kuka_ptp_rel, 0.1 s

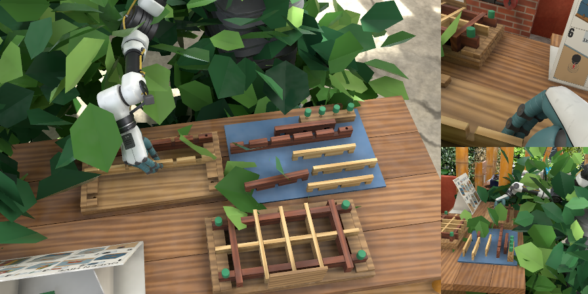R joints 23 48 76 65 -61 10, 537 -503 64, 12 41 -90, 96 -27 0, 5, tips 14 35 124, 24 55 125, 7 55 125, -10 43 56, -22 41 51. Torso joints 349. Base. Camera 1240 -498 1172, -53 14 -84, 31 95 -4

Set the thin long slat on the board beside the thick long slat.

PTP_REL {A1 -0.20, A2 0.08, A3 -0.15, A4 0.44, A5 0.32, A6 -0.34}
GRIP(0.0)
